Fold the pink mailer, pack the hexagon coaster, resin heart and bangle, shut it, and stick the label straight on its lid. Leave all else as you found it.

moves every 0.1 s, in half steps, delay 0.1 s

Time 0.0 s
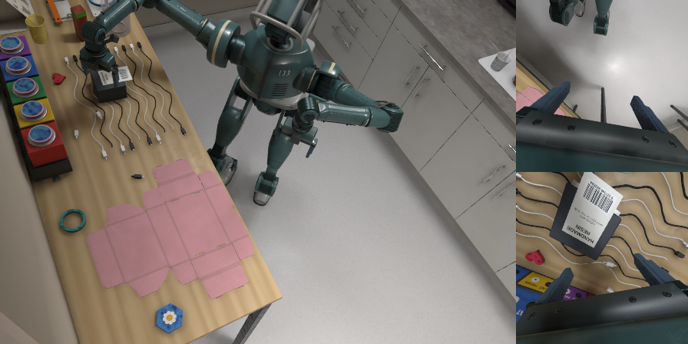C557 R407822540500600500593500462110e444772605 L582816476500600500593500463110e656772486

hold
R500496500 L500496500
R500486500e500486500 L500486500e500486500
R500470500e500470500 L500470500e500470500
R500458500e500458500 L500458500e500458500
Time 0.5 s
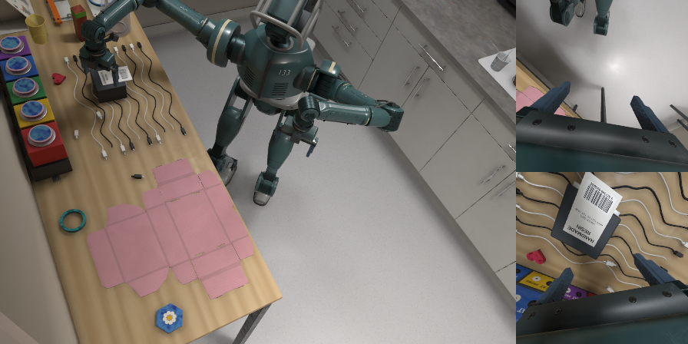C557 R407819540500600500593500462110e444771605 L582813475500600500593500463110e656771486

R500450500e502454499 L500450500e498454501
R500450500e502456499 L500450500e498456501
R500456500e500458500 L500456500e500460500
R500460500e500460500 L500460500e500460500
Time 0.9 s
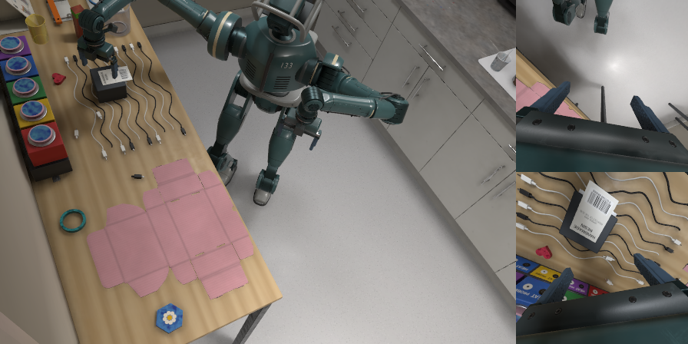C557 R407809540500600500593500462110e445761605 L582803475500600500593500463110e656761487

R500460500e500460500 L500462500e500460500
R500460500e500460500 L500462500e500460500
R500462500e500460500 L500462500e500460500
R500464500e500462500 L500462500e500462500
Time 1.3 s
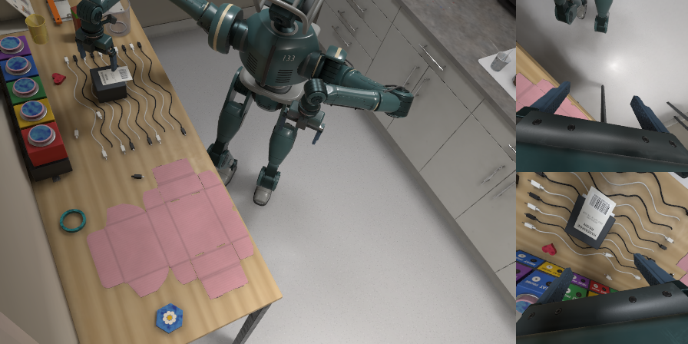C557 R407800540500600500593500462110e445752605 L582794475500600500593500463110e656753487

R500464500e500462500 L500462500e500462500
R500462500e500462500 L500464500e500462500
R500466500e498464501 L500466500e502464499
R500476500e497468502 L500476500e502468499
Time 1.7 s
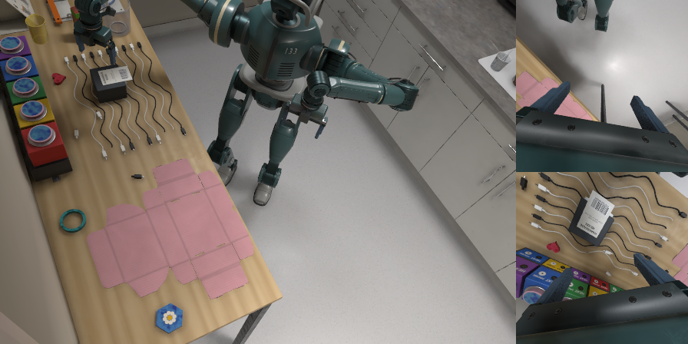C557 R407792540500600500593500462110e445744605 L582786475500600500593500463110e656744487

R500490500 L500490500
L500498500
hold
hold
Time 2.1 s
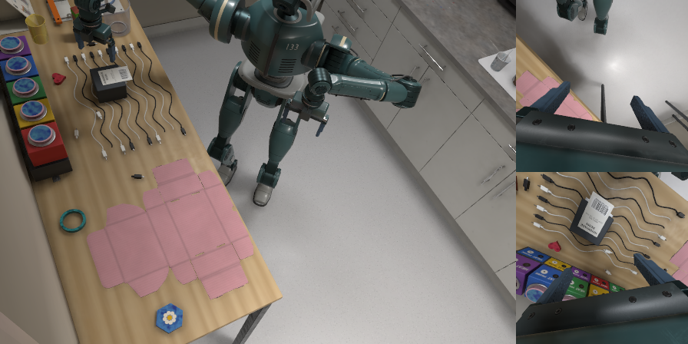C557 R407790540500600500593500462110e444740605 L582784476500600500593500463110e656740486

hold
hold
B501502498
B502504496
B504507493
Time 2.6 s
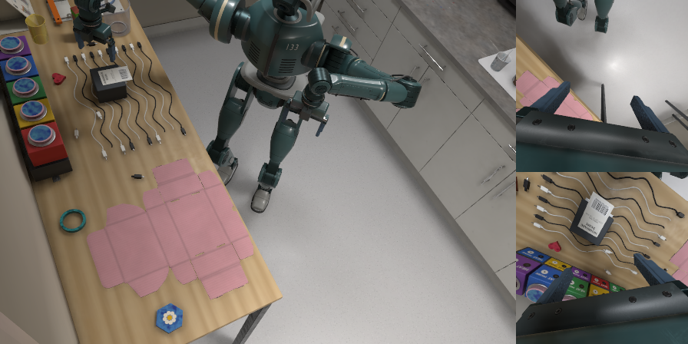C557 R407790541500600500592500462110e445740605 L582784475500600500593500462110e656740486

B505511490
B507514486
B508517483
B510519480
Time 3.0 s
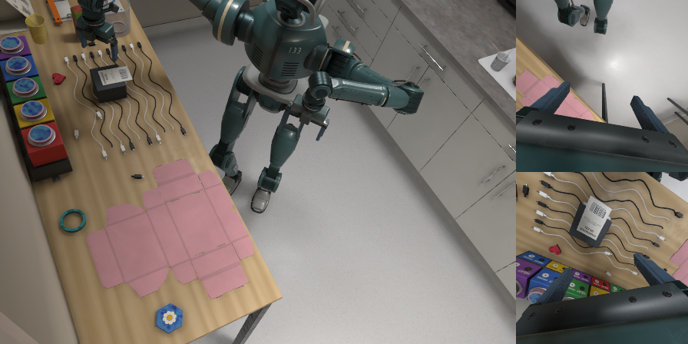C557 R410790542500600500591500459110e449740605 L583784471500600500591500459110e657740480

B511522478
B512525476
B513527473
B515529471
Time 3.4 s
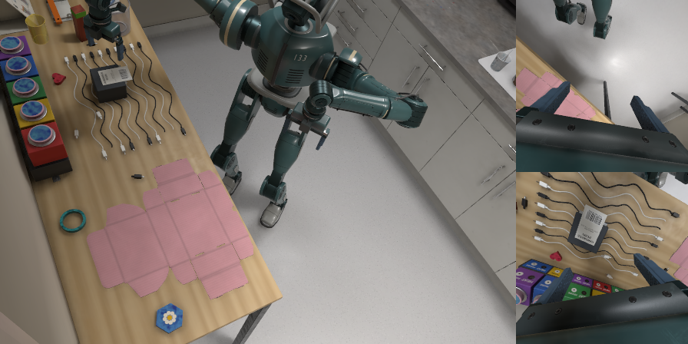C557 R415790545500600500588500452110e457740605 L582784462500600500588500453110e657740467

B516531469
B517533467
B518534465
B519535464
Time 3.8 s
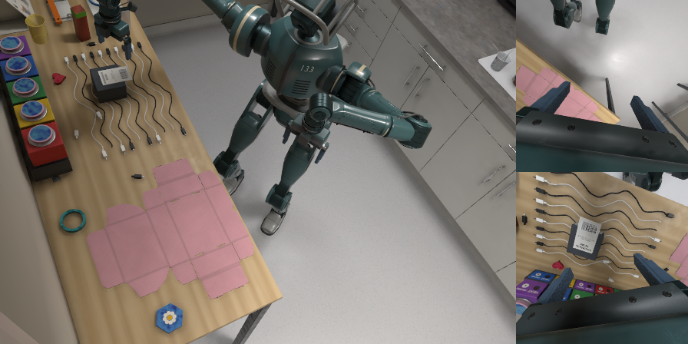C557 R422790548500600500583500444110e470740604 L581784449500600500583500445110e656740448

B519537463
B520538462
B520538462
B520539461
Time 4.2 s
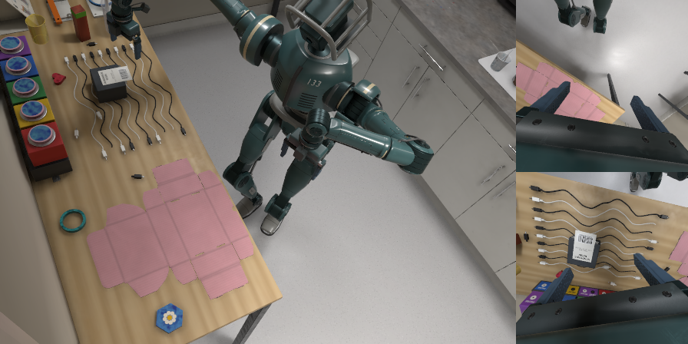C557 R431790551500600500576500435110e485740602 L578784435500600500577500436110e652740425

B520539461
B520539461
B520538462
B520538462
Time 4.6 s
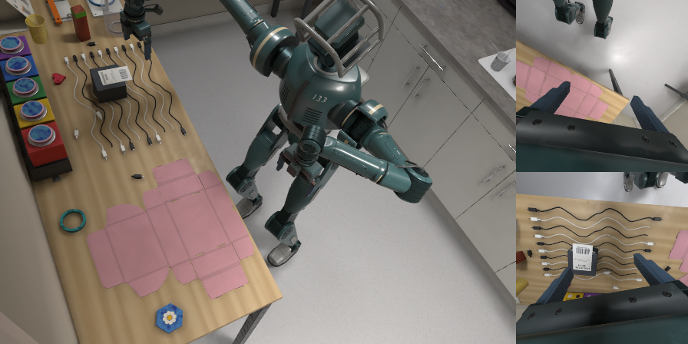C557 R441790553500600500568500427110e500740597 L573784420500600500568500427110e645740402

B519537463
B519536463
B518534465
B517533467
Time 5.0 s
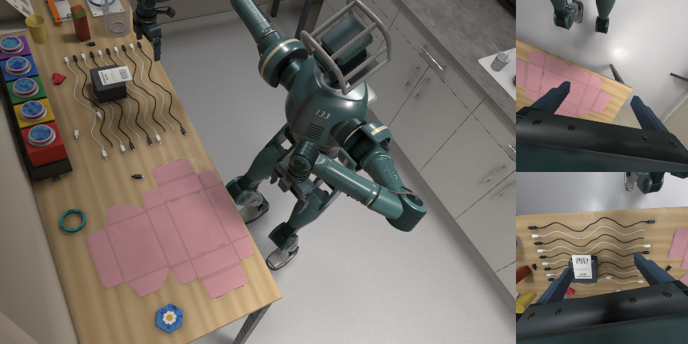C557 R450790554500600500559500419110e514740591 L566784407500600500560500420110e636740380

B516531469
B515529471
B514527472
B513525475
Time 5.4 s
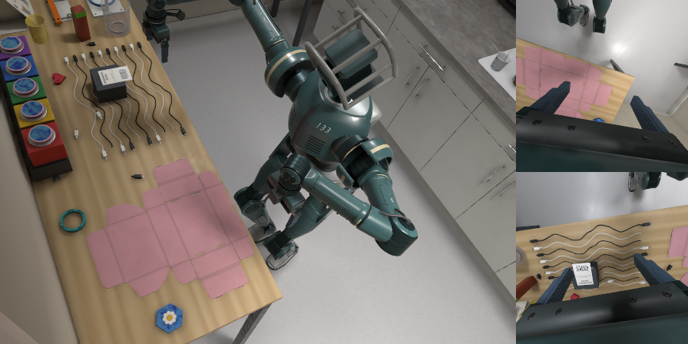C557 R458790554500600500552500414110e525740584 L560784397500600500552500415110e626740363

R500500500 B511523478
B510520480
B508517483
B507514486
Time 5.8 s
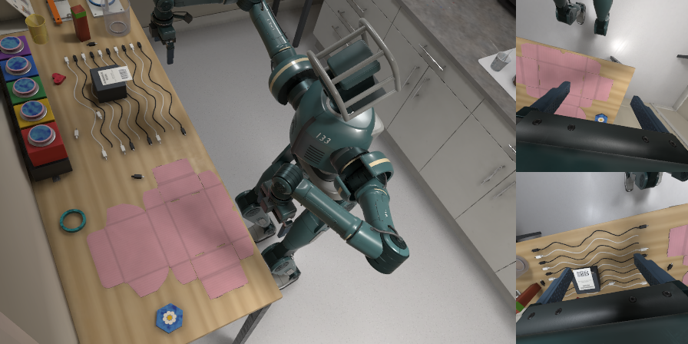C557 R463790553500600500546500411110e533740579 L555784390500600500546500411110e619740351

B505511489
B504508492
B503505495
hold
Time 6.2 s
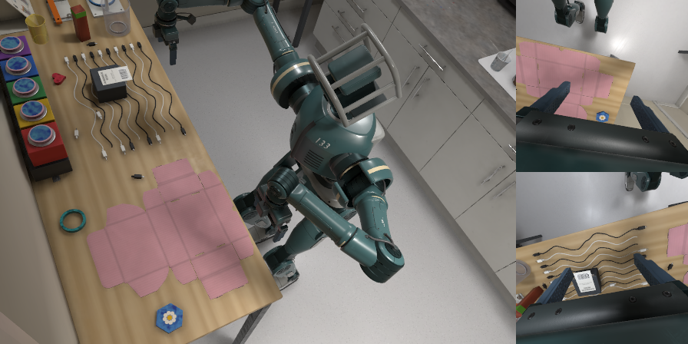C557 R466790553500600500543500410110e537740576 L552784387500600500544500410110e614740346

hold
hold
hold
hold
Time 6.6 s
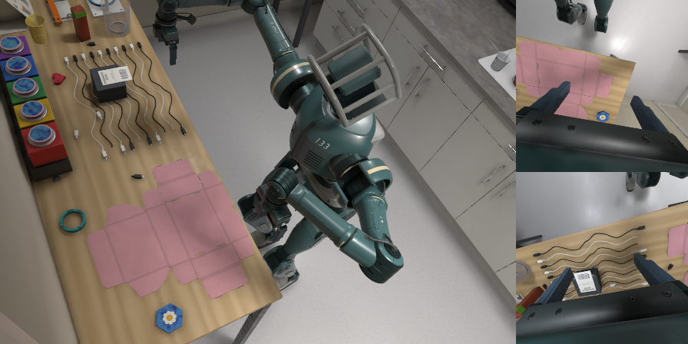C557 R466790553500600500543500410110e537740576 L552784387500600500543500410110e614740345

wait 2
R496504498498500501500
R492506496498498504500
R491510495499498506500
R488512494498498507500e501500502
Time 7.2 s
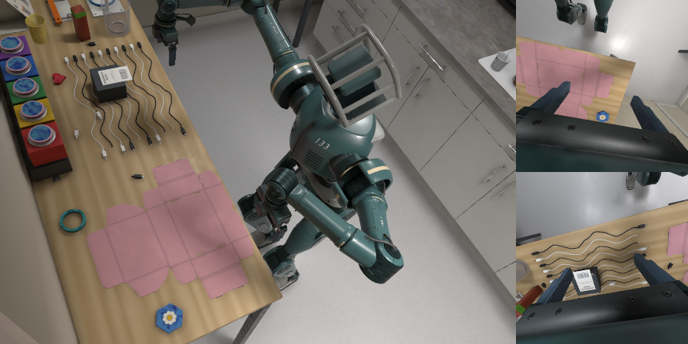C557 R465791552498600500544500410110e537741576 L552784387500600500543500410110e614740345

R484516492496496508500e499498498
R479518489496496511500
R477520487495494514500e502504503
R475522487494494515500e502502503
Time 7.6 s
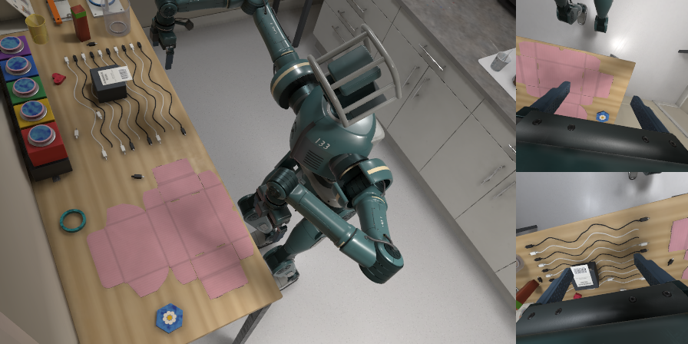C557 R461794550491600497546502411110e537741576 L552784387500600500543500410110e614740345

R472522484494494518500e500504503
R470524481492494519500e500506503
R468526479490492520500e500506503
R467526478492490522500e500506503
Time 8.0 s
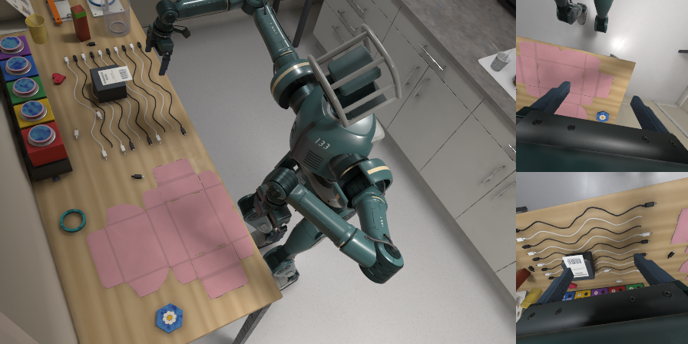C557 R454800547479597492550504413110e537742576 L552784387500600500544500410110e614740345

R467526475490490523500e501506504
R466526473490490526500e501508504
R468524472488490527500e501508504
R469522471488490527500e501508504
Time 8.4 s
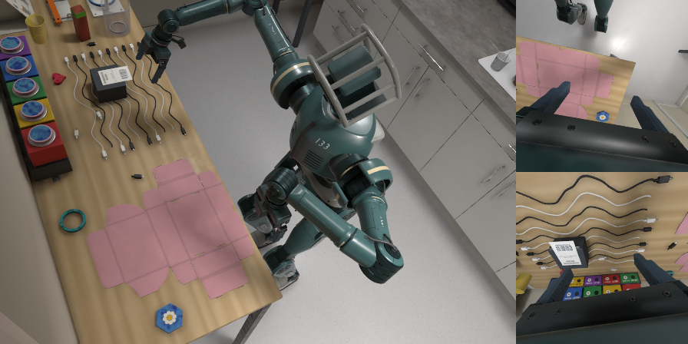C557 R447806541462591483556508417110e537743577 L552784387500600500543500410110e614740345

R470518468487490528500e501508504
R473518465485490530500e499510506
R476514466486490531500e502510506
R480510468485490532500e502510506
